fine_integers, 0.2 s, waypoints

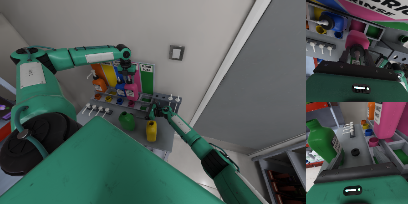R 455 374 88, -27 91 -30, 96 28 0, 100. L 537 519 251, -1 -1 -100, 40 -92 1, 44. Base. Camera 120 46 739, 54 35 -76, 55 -84 0
45547,37449,8799,-11819,-15812,-8638,9995,53661,51875,25097,30692,6359,-117,4405,0,0,0

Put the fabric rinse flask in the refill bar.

45548,37429,8803,-11813,-15815,-8638,9994,56246,53701,24037,30726,6395,12,3437,0,-1,3
